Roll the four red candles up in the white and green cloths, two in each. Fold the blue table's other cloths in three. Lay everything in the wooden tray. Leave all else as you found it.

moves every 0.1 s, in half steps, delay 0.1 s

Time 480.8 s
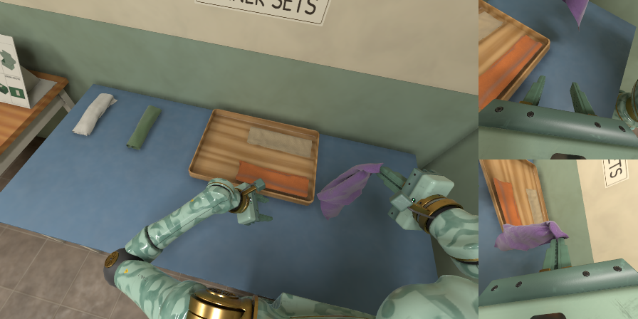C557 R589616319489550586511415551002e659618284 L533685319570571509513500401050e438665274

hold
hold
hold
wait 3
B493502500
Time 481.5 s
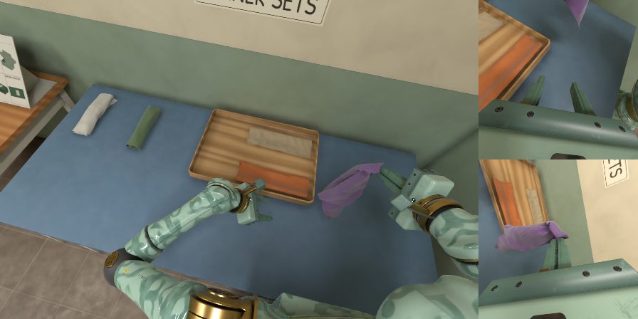C557 R589616319489550586511415551002e659618284 L533685319570571509513500401050e438665274

B480506500
B465510500
B455513500
B453514500
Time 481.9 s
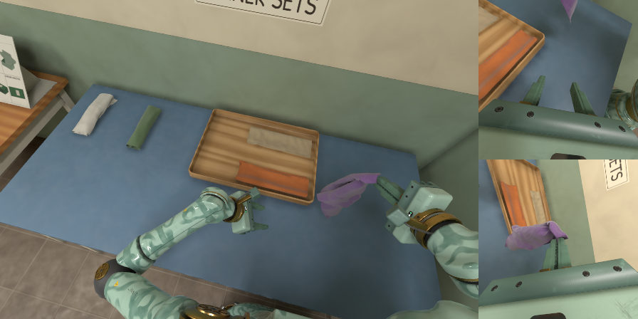C557 R582616307489550586511415551002e652618272 L527685307570571509513500401050e432665262

B457513500
B468510500
B483505500
hold
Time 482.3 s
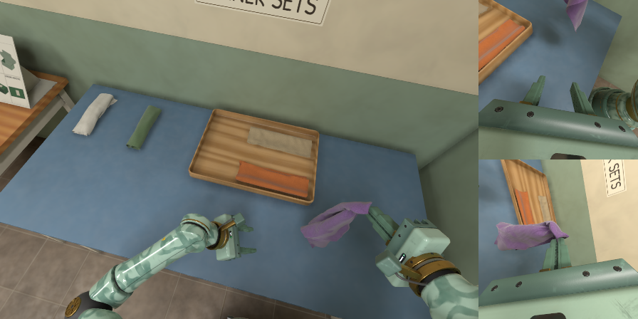C557 R574615293490550586511415551002e645618259 L519684294570571509513501401050e424665249

hold
R502500503500498500500
hold
hold
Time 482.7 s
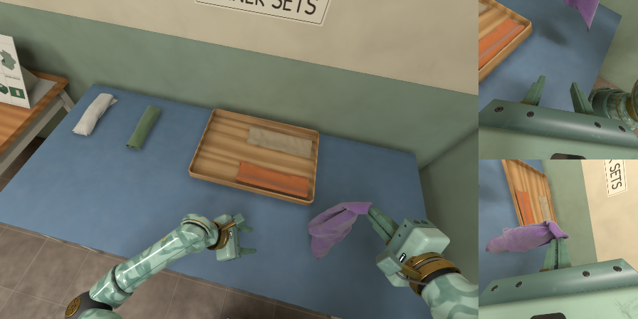C557 R575616295489550586511415551002e645619259 L519685295570571509513500401050e424665250

hold
hold
R501498502499504506500 L502498499500498500500
R504498505498508511500 L504496499500496500500
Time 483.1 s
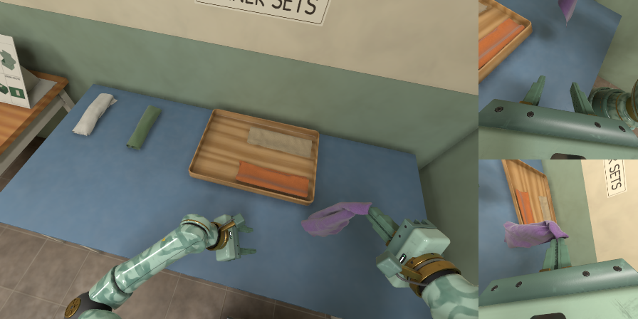C557 R575616295489550586513415551002e645619259 L519685295570571509513500401050e424665250

R507498512500514517500 L508494501500496500500
R507498517499518523500 L508492501500494500500
R507498517499520526500 L510492500500492500500
R509498516499520526500 L510492500500492500500
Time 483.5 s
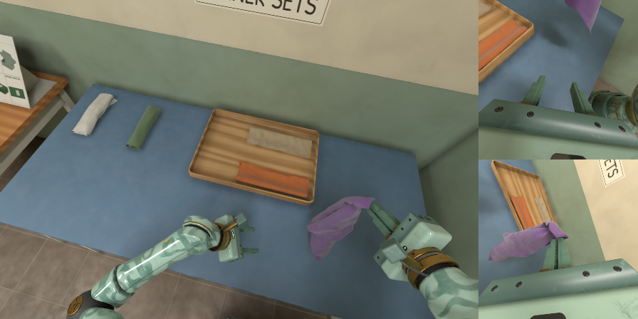C557 R576615298492549587532419549002e645619259 L521683295569571513518500402050e426665251

R509498516499518526500 L511490502500492500500
R507498517499518526500e498508501 L511490502500492500500
R507498517499520526500e497504502 L513492501500494500500
R506500515498520524500e497502502 L513492501500494500500
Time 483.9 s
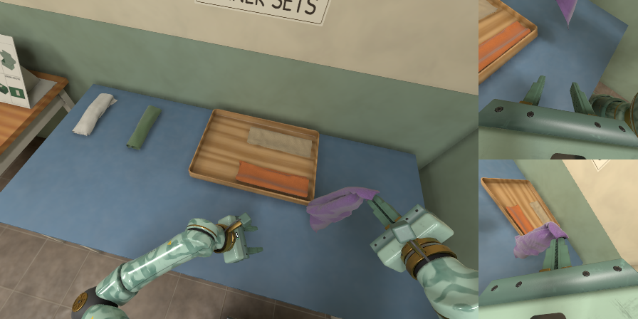C557 R578615302495549587554428543002e645620259 L524682296568571517523500403050e427666253

R508500514498518524500 L513492501500492500500
R508498514499518526500 L513492501500492500500
R508498514499520526500 L514492499500492500500
R506498515499520526500 L513490501500492500500
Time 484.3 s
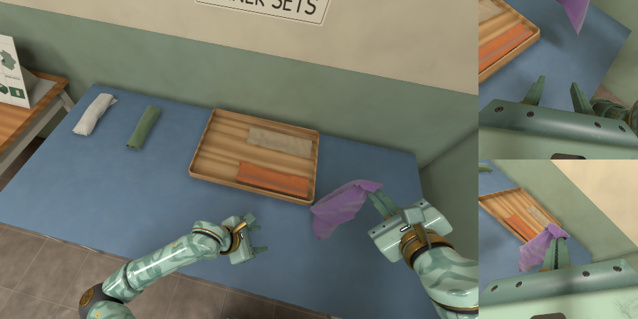C557 R580615305498549587572440535002e645619259 L527680296567571520529500404050e430668255

R505500514499520526500 L513490501499494498500
R506500515499520526500 L514490499499494498500
R508498514501520524500 L514490499500492500500
R508498514502520523500 L516490501500492500500
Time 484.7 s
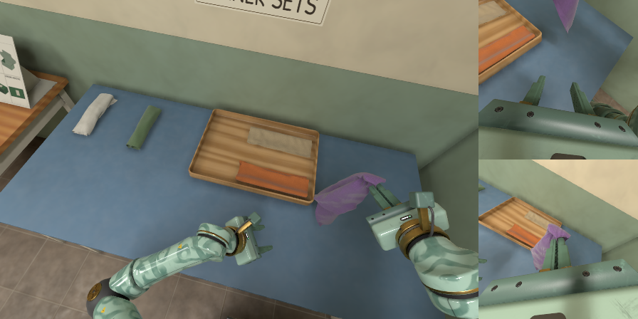C557 R581615309502550587586456523002e645619259 L530678296566571524534500406050e433669258

R507498512502520523500 L516492501500492500500
R505498514503520525500 L514492499502492499500
R505498514503520525500 L514490499502492499500
R507500512502520523500e494504505 L517490500500492500500
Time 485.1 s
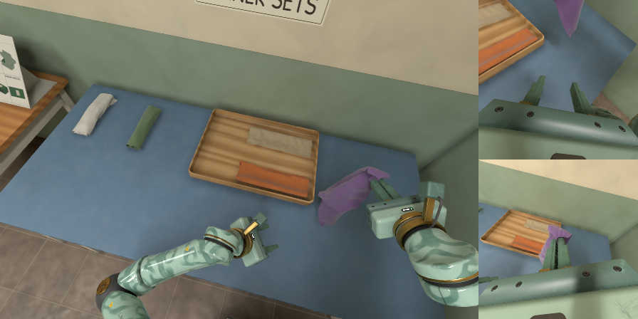C557 R583615312506549587596472509002e644618259 L533676296565570528540500408050e437670261

R507500512502520523500 L517490500500492500500
R506500515503520525500 L516490501500492500500
R505498514505522524500 L517490500500492500500
R505498511502522523500 L517490500500492500500
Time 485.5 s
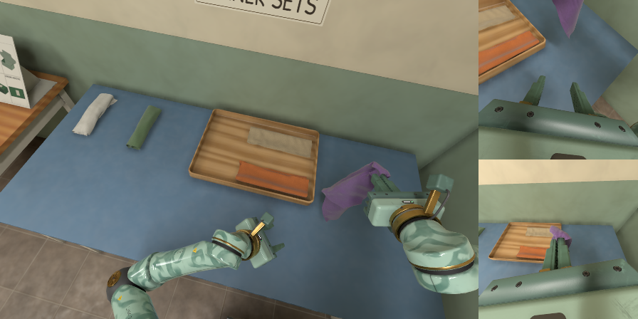C557 R584615315511548587599487495002e643618260 L536675297563571532545500411050e440671264

R507498512502520523500 L519490499500492500500
R507500512502520523500 L519490499500492500500
R505500511503520525500 L520488500500492500500
R504498509504520522500 L519490499500494500500
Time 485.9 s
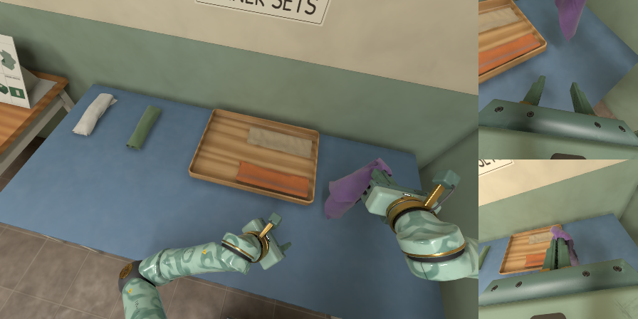C557 R586615318516549585597508477002e642616261 L541672297561571536551500414050e447672269

R504500509503516518500 L514492499500494500500
R502500506502512513500 L510494500
R501500502500506507500 L504496499500498500500
R500498500500502503500
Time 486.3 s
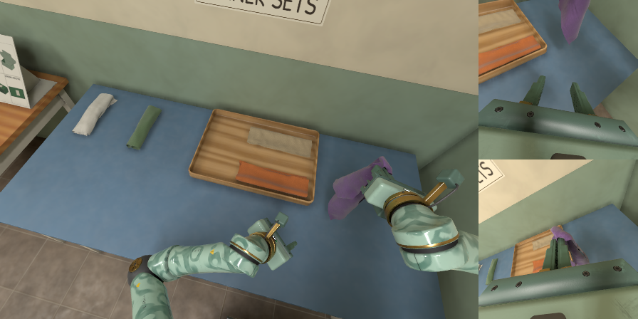C557 R586615320519550585593518469002e641615261 L543671297560571538554500416050e451672271

L502498499
hold
hold
hold
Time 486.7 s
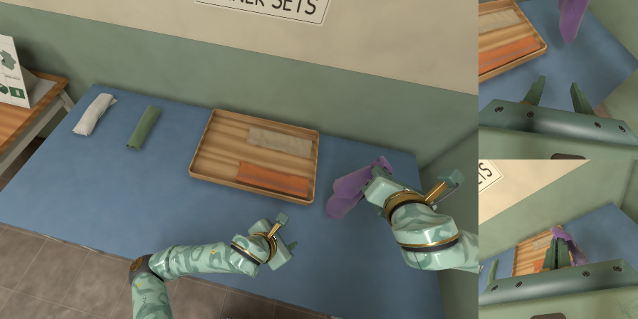C557 R586615320519550584593518468002e641615261 L544671297560571538554500416050e451672272

hold
hold
hold
hold
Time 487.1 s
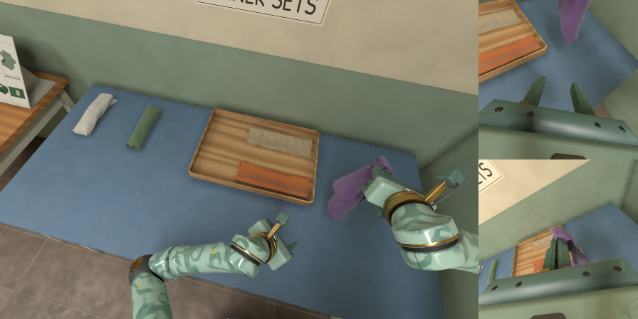C557 R586615320519550584593518468002e641615261 L544671297560571538554500416050e451672271

hold
hold
hold
hold
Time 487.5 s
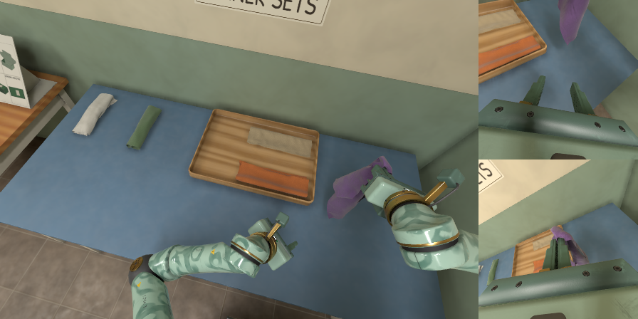C557 R586615320519550584593518468002e641615261 L544671297560571538554500416050e451672271

hold
hold
hold
hold
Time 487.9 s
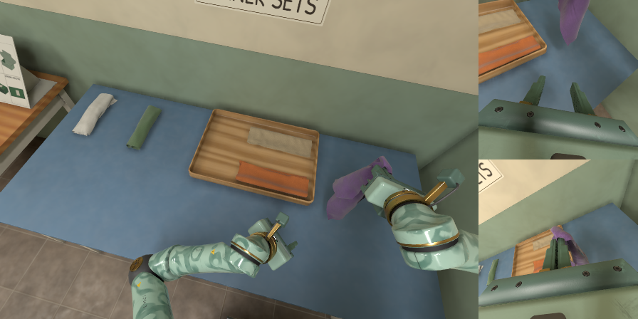C557 R586615320519550584593518468002e641615261 L544671297560571538554500416050e451672271

hold
hold
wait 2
R499496498 L500492503506504498500
R499492498 L503486508512508496500e498508491
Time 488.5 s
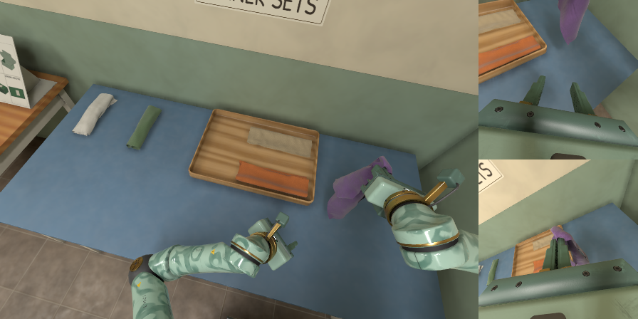C557 R586615320519550584593518468002e641615261 L544670297561570538553501415050e451672271

R499486498 L505478514520514493500e498512487
R500482497 L509472518524516492500e494510485
R500482497 L510470520527518490500e491508484
R500482500 L509468518527518490497e490508483
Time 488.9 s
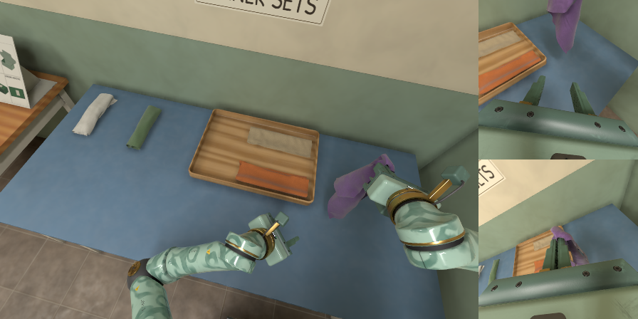C557 R586612319519550584593518468002e640613261 L545665301569559541543512410050e450674268

R500484500 L507470520527518490500
R500482500 L508470521527518490500
R500484497 L509472518527518490500
R499484498 L510474517527518490500
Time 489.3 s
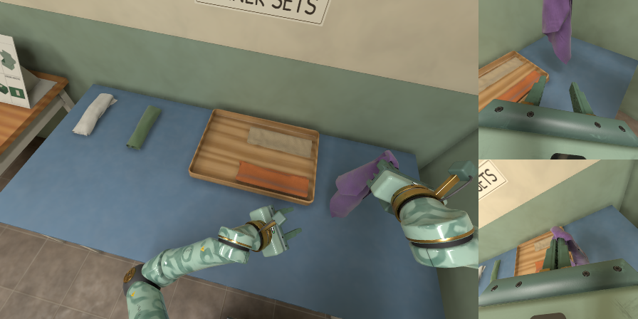C557 R586608320519550584593518468002e640610261 L547659306579546541532528409047e448675266

R499484498 L510476517527520490500
R499482498 L509476516527520490500
R500484500 L509478516527518490500
R502484499e498498501 L509480516527518490497
